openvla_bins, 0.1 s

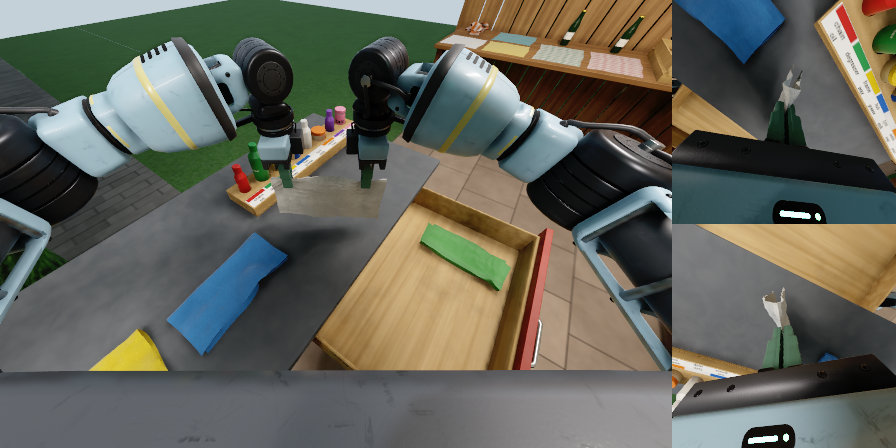R 65 -94 491, 1 62 78, 0 78 -62, 2. L -106 -95 493, 1 62 79, 0 -79 62, 2. Base. Head 0 52. Camera 1297, 0 -61 -79

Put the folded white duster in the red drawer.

128 128 128 128 128 128 0 128 128 128 128 128 128 0 130 126 116 128 128
